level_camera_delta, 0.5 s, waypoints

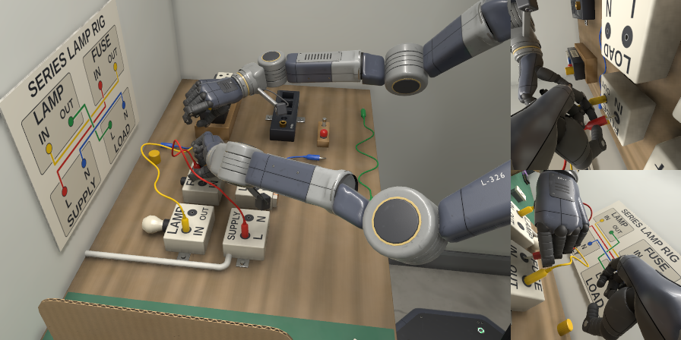R -152 581 874, -72 68 -16, -42 -60 -68, 15, tips 17 26 106, 17 68 108, 6 44 74, -10 40 67, -21 39 60. L -140 629 772, -75 61 25, -32 0 -95, 0, tips 19 -37 106, 19 -59 107, 6 -45 63, -10 -43 56, -22 -42 51. Base. Camera 698, -1 63 77, 100 1 0

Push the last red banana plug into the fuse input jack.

R500500500500500500499t500500500i500500501m500500500r500500500l500500500 L502504499t504478485i503520487m500500501r500500500l501500500 B500500500
